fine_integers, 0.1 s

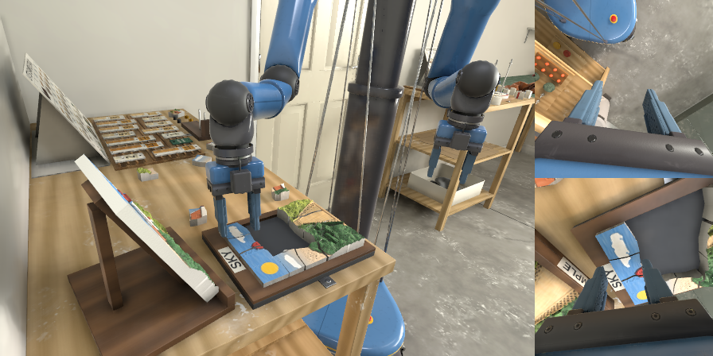R 605 -122 61, 11 14 -98, -71 70 3, 51. L 219 236 91, 0 0 -100, 0 100 0, 60. Base. Camera 1062 122 416, -83 -35 -44, -41 91 5
60471,-12181,6086,-11423,27569,1398,5091,21893,23613,9105,-78,-31407,43,5975,0,0,0

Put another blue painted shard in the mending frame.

59291,-15438,6339,-6059,29773,1411,6291,21890,23557,9124,-78,-31409,34,5975,-5,4,2
